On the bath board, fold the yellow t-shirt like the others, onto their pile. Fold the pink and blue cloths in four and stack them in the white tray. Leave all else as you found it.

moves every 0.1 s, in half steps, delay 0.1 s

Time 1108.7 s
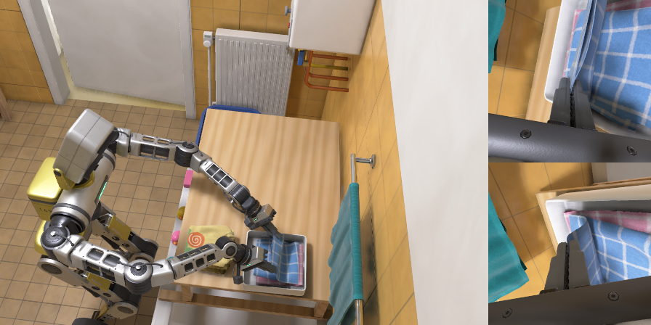C551 R540893444577564496436577507002e432852416 L545894477567560456436577507002e458867552

R488512503501500510500 L488514503501500510500
R484520505501500518500 L482520505503500518500
R480526507503500522500 L478526507503500522500
R478530507503500524500 L476528507503500524500
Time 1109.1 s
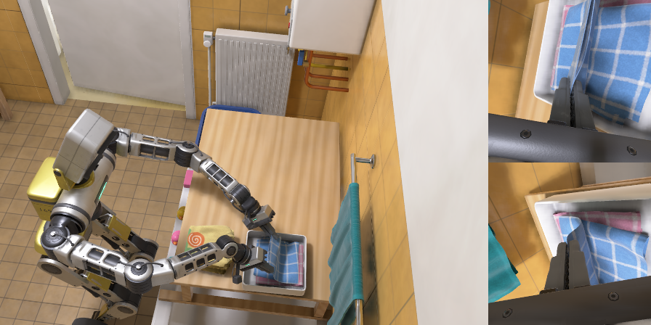C551 R536897445567574498427567509002e433852418 L541899478558569457427567508002e458867552

R476530505503500524500 L476532507503500524500
R478530505503500524500 L476532507503500524500
R480528505503500522500 L476530505503500522500
R484524505501500518500 L482524505501500518500
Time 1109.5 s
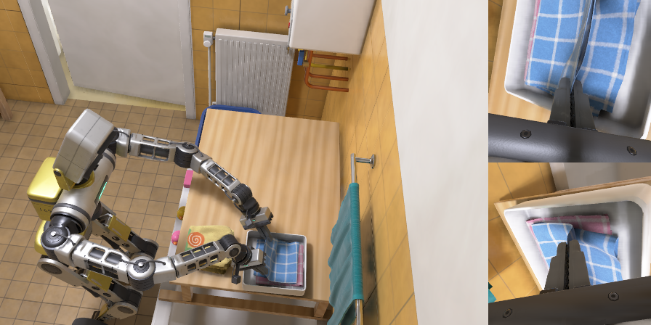C551 R531904446554584499416554510002e434853421 L536905479546578458416554509002e458868550

R488518503501500514500 L488518503501500514500
R492510502 L494510502
hold
R500500500
